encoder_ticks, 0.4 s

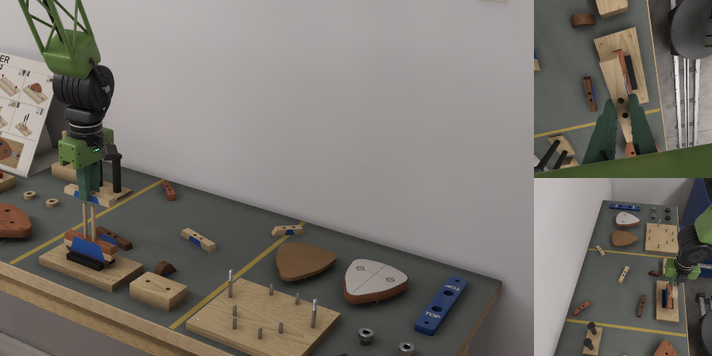R joints -12 27 128 0 25 -84, 637 122 160, 0 0 -100, -99 -11 0, 17. Torso joints 684. Base. Camera -346 -1028 883, 74 53 -41, 60 -80 4
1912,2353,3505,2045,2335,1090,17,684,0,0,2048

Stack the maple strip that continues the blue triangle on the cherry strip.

1911,2363,3517,2045,2314,1092,0,684,0,0,2048
